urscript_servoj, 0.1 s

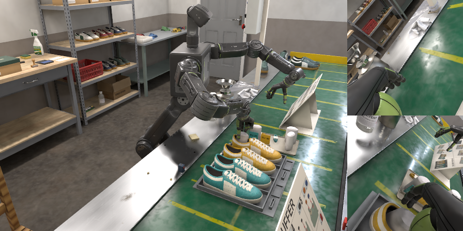R joints 77 66 -103 129 75 -40 -12, 325 -157 111, 0 -6 -100, 25 97 -5, 54, tips 15 12 124, 24 81 125, 6 81 125, -10 40 65, -22 39 59. L joints 95 23 -126 56 107 -102 165, 517 306 143, -3 -2 -100, 76 -65 -1, 94, tips 15 7 124, 21 -101 126, 4 -101 125, -13 -102 121, -28 -99 105. Torso joints 430. Base. Camera 356 -1493 837, -26 87 -43, 96 28 -1
servoj([1.3376, 1.1460, -1.8031, 2.2521, 1.3093, -0.7067, -0.2149]) # right
rq_move(111) # right
set_thumb([0.015, 0.012, 0.124]) # right
set_index([0.024, 0.081, 0.125]) # right
set_middle([0.006, 0.081, 0.125]) # right
set_ring([-0.010, 0.040, 0.065]) # right
set_little([-0.022, 0.039, 0.059]) # right
servoj([1.6596, 0.4070, -2.2028, 0.9694, 1.8703, -1.7781, 2.8839]) # left
rq_move(6) # left
set_thumb([0.015, 0.007, 0.124]) # left
set_index([0.021, -0.101, 0.126]) # left
set_middle([0.004, -0.101, 0.125]) # left
set_ring([-0.013, -0.102, 0.121]) # left
set_little([-0.028, -0.099, 0.105]) # left
set_torso([0.430])
set_base([0.000, 0.000, 0.0000])

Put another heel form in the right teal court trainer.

servoj([1.3511, 1.1503, -1.7899, 2.2654, 1.3119, -0.7234, -0.1849]) # right
rq_move(110) # right
set_middle([0.006, 0.082, 0.125]) # right
set_little([-0.021, 0.040, 0.060]) # right
rq_move(5) # left
set_index([0.020, -0.101, 0.125]) # left
set_middle([0.004, -0.102, 0.125]) # left
set_ring([-0.013, -0.101, 0.122]) # left
set_base([0.000, 0.000, 0.0001])
